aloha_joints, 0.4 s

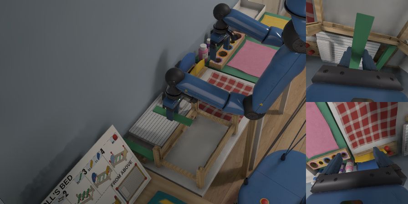R joints -24 25 89 0 -114 24, 531 -18 187, 0 0 -100, 0 100 0, 94. L joints 25 11 102 1 -107 -13, 474 393 141, 9 2 -100, -20 98 1, 35. Torso joints 741. Base. Camera -254 1136 1312, 52 -46 -72, -72 -68 -9
[0.430, 0.187, 1.779, 0.016, -1.874, -0.228, 0.37, -0.412, 0.440, 1.556, 0.000, -1.997, 0.412, 1.00, 0.741, 0.000, 0.000, 0.000]

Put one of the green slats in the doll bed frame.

[0.307, -0.095, 2.035, 0.008, -1.855, -0.117, 0.00, -0.413, 0.440, 1.557, 0.000, -1.997, 0.413, 1.00, 0.741, 0.000, 0.000, 0.000]
